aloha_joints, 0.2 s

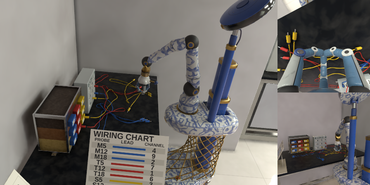R joints -15 5 -37 126 5 47 -53, 381 -117 78, 4 -1 -100, 88 47 3, 0, tips 0 -7 134, 6 4 133, -8 4 134. Torso joints 468. Base. Camera 710 1411 990, -17 -85 -50, -99 15 7
[-0.264, 0.093, -0.643, 2.201, 0.085, 0.826, -0.924, 0.00, 0.000, -0.007, 0.134, 0.006, 0.004, 0.133, -0.008, 0.004, 0.134, 0.468, 0.000, 0.000, 0.000]

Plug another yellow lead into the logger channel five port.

[-0.220, 0.130, -0.654, 2.246, 0.123, 0.766, -1.006, 0.00, 0.000, 0.002, 0.127, -0.005, -0.002, 0.125, 0.003, -0.002, 0.126, 0.468, 0.000, 0.000, 0.000]
